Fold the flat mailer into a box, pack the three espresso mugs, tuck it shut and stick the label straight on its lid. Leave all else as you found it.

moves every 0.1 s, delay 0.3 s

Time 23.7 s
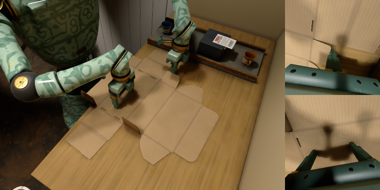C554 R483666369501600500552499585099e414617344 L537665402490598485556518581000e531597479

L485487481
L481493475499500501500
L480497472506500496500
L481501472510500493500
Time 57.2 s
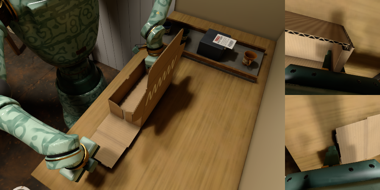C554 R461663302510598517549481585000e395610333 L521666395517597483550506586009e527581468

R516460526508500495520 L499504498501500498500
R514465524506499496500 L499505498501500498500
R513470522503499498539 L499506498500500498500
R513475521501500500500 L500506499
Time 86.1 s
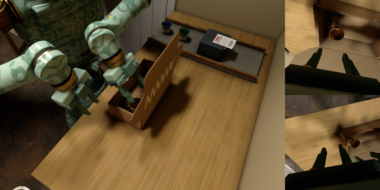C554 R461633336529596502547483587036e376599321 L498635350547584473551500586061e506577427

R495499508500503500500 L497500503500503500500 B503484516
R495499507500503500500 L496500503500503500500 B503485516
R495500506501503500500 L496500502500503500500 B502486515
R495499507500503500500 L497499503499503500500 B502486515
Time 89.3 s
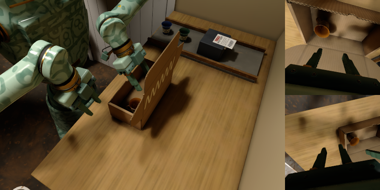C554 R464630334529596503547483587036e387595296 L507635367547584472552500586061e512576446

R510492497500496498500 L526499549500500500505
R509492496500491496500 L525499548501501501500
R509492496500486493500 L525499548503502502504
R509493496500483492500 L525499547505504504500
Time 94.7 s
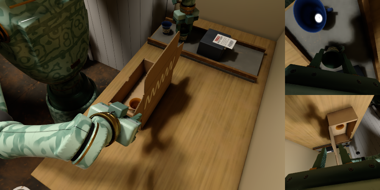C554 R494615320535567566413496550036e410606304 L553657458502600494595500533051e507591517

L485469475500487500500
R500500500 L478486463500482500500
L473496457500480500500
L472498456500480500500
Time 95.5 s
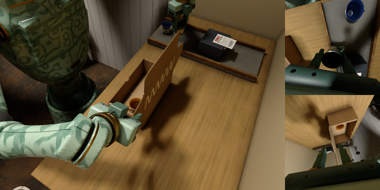C554 R494615320535567566413496550036e410606304 L541635437505600495577499564051e513581505

L472499457499484500500
L472500456499488500500
L472499456
L472499456
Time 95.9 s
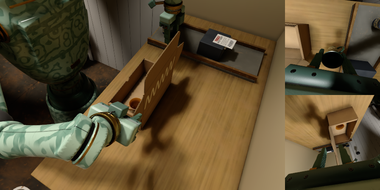C554 R494615320535567566413496550036e410606304 L530635419506600497557499582051e517575490

L472499457
L472499456
L472499456
L473500457
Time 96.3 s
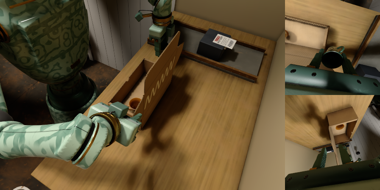C554 R494615320535567566413496550036e410606304 L518635400507600497550499586051e517572471

L473502458499500501500
L474506460
L480521470
L488538482
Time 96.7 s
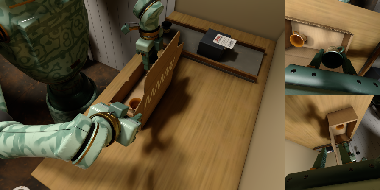C554 R494615320535567566413496550036e410606304 L507636382507600497550499586051e513571452

L496547493
L500548498
L500536501
L500521502
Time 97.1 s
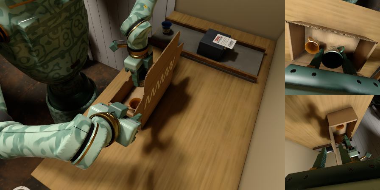C554 R494615320535567566413496550036e410606304 L500647371506600497550500587051e510579441

L500510501
L500507501500500500510
L500504501
hold
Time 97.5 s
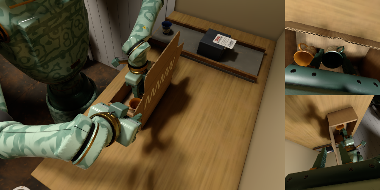C554 R494615320535567566413496550036e410606304 L500660370506600496550500586051e511586440

L500500500
hold
hold
hold
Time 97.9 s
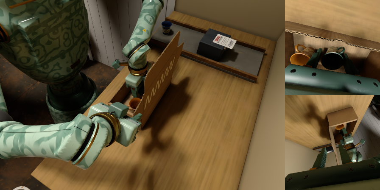C554 R494615320535567566413496550036e410606304 L500661370506600496550500586061e511586440

L500478501
L500457501
L500447502
L501450507
L506460520
L511472534500500500503
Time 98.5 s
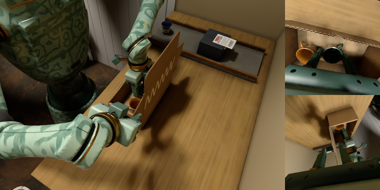C554 R494615320535567566413496550036e410606304 L501650371506600496550500586061e511578442

L515486544
L516495549501500500503
L516499551
L516499551501498500504
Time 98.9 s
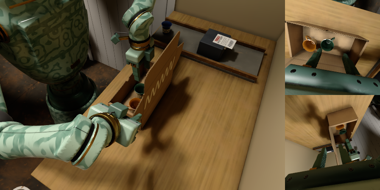C554 R494615320535567566413496550036e410606304 L504635380506600496550501586064e514570455

L517499550501492500500
L517500550501485500505
L516500550501481500500
L516499551500480500500
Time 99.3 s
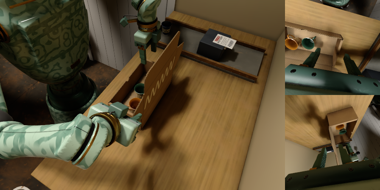C554 R494615320535567566413496550036e410606304 L510635401506600496548501588071e516569476

L517499551500480500500
L517500551501479500500
L516500550501479500500
L516499550501480500500
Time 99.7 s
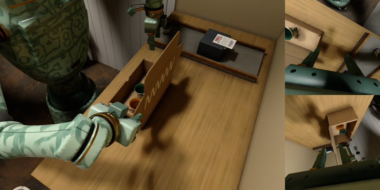C554 R494615320535567566413496550036e410606304 L517634421507600497524501597076e514570497

L517499551501480500500
L517500552501479500500
L516502551501479500500
L516504550501479500500
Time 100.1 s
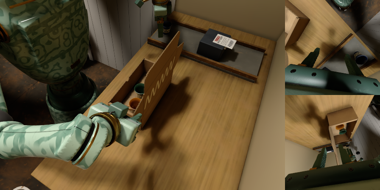C554 R494615320535567566413496550036e410606304 L523634442507600500495501600076e507574515

L515511549501480500500
L514516545501481500500
L509513529501487500500
hold
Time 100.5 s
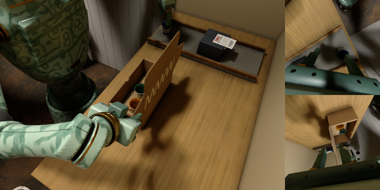C554 R494615320535567566413496550036e410606304 L530635462506600501467501594076e498582529

hold
hold
L500514502
L499528502
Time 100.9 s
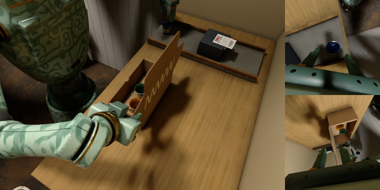C554 R494615320535567566413496550036e410606304 L533639472506600503453500588076e494586533

L499535502
L499533500
L499526500
L499517500
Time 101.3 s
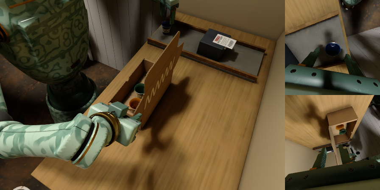C554 R494615320535567566413496550036e410606304 L533647472506600503453500588076e495588533

L500508500
hold
hold
L499500501500500499466
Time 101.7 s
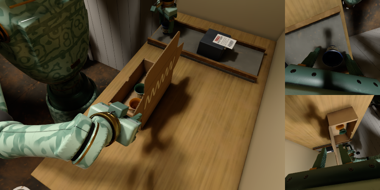C554 R494615320535567566413496550036e410606304 L533657472506600503453500588076e495589532

hold
L499500500500500500500
L500499500
hold
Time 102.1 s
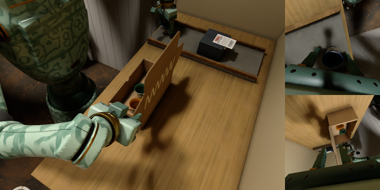C554 R494615320535567566413496550036e410606304 L533657472507600503453500588058e495589533

hold
hold
L499486500
L499473500
